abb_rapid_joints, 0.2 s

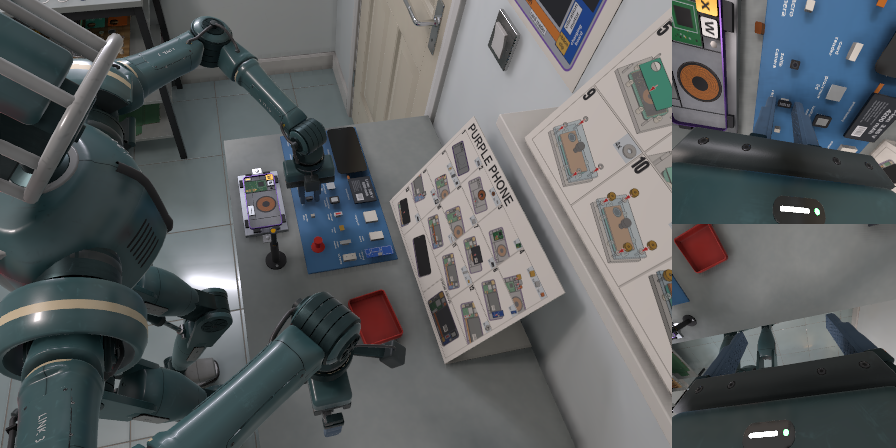R joints -13 124 21 119 -58 78 -144, 358 -320 281, 0 0 -100, 0 -100 0, 110. L joints 78 47 -99 102 -103 75 -33, 442 209 25, 1 1 -100, 100 -1 1, 24. Torso joints 392. Base. Camera 302 -531 1004, 16 55 -82, 97 -22 4
T_ROB_R: MoveAbsJ [-13.2,124.4,21.0,119.1,-58.1,78.4,-143.9], vmax, fine, tool0;
T_ROB_R: g_MoveTo 110.0;
T_ROB_L: MoveAbsJ [77.6,46.8,-98.7,102.4,-103.1,74.7,-32.7], vmax, fine, tool0;
T_ROB_L: g_MoveTo 23.9;
Set_torso [392.4];
Set_base [0.0,0.0,0.0];

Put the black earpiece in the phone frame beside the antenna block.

T_ROB_L: g_MoveTo 14.9;
Set_base [0.1,0.0,0.0];
